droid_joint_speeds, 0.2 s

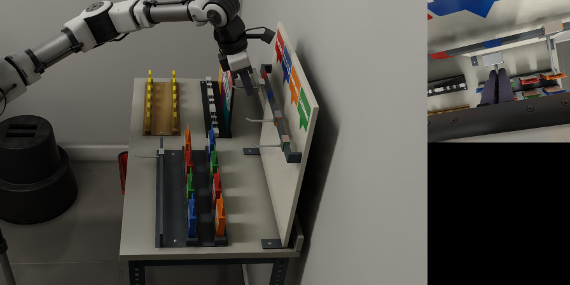R joints -40 106 74 75 -89 -91 -37, 894 10 307, 38 -1 -93, 1 -100 1, 3. Torso joints 663. Base. Camera 677 -1064 971, 10 79 -61, 99 -8 6

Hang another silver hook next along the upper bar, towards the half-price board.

[0.12, 0.03, 0.01, -0.23, 0.02, -0.03, 0.13, 1.00, -0.001, 0.000, 0.000, 0.00]
